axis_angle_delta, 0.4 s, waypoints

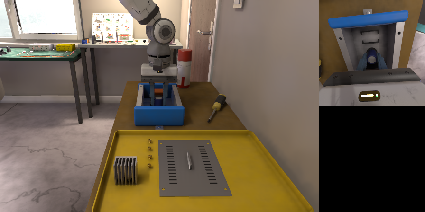R 535 428 39, -1 0 -100, -94 -35 1, 28. Camera 754 -218 332, -29 86 -41, 95 32 2

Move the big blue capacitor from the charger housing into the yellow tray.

position: 0.0 0.0 1.1; rotation: 0.42 -0.91 0.02 0.1; gripper: 0.1
